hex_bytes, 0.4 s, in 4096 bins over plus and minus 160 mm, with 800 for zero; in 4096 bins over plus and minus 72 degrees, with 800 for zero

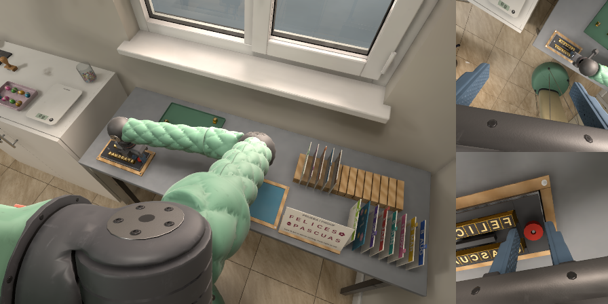R -414 985 577, 0 100 0, 93 0 -37, 35. L -717 368 683, 0 100 0, 100 0 -7, 110. Base. Camera 1783, -4 85 52, 100 4 0

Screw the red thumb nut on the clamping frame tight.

80880779B7FF7FF4D8ADA7FE8067FD800800800000800800800
